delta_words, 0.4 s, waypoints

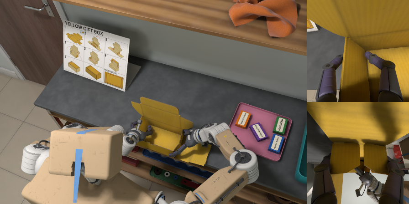R -52 1365 684, -71 68 21, -30 -3 -95, 122, tips 0 -65 148, 0 73 144. L -201 1368 783, 24 61 75, 90 14 -40, 35, tips 0 26 147, 0 -26 147. Base. Camera 1397, -9 83 56, 99 11 0

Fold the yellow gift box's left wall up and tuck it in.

R right 0 tipaway 0 close 15t500521504i500468506 L left 2 down 1 away 8 tipaway 0 close 35t500469485i500543478 B500500500
